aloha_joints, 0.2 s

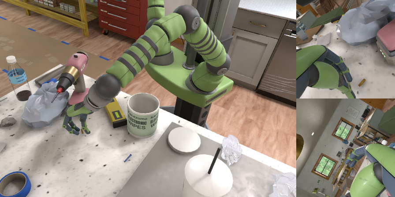R joints -23 -20 1 140 -11 -25 85, 473 -62 409, 41 91 9, 91 -41 0, 118, tips 15 -28 141, 23 110 144, 6 110 144. L joints -25 46 -37 76 45 42 -68, 778 173 39, 0 0 -100, -79 62 0, 22, tips 15 -22 147, 23 -60 144, 6 -59 144. Torso joints 402. Camera 1000 760 717, -52 -56 -65, -77 64 6
[-0.430, 0.803, -0.644, 1.318, 0.779, 0.727, -1.182, 0.19, 0.015, -0.022, 0.147, 0.023, -0.060, 0.144, 0.006, -0.059, 0.144, -0.407, -0.345, 0.017, 2.439, -0.187, -0.432, 1.486, 1.00, 0.015, -0.028, 0.141, 0.023, 0.110, 0.144, 0.006, 0.110, 0.144, 0.402]

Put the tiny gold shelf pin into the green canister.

[-0.480, 0.804, -0.667, 1.371, 0.787, 0.654, -1.118, 0.19, 0.015, -0.022, 0.147, 0.023, -0.061, 0.144, 0.006, -0.059, 0.144, -0.407, -0.345, 0.016, 2.439, -0.187, -0.432, 1.486, 1.00, 0.015, -0.028, 0.141, 0.023, 0.110, 0.144, 0.006, 0.110, 0.144, 0.402]
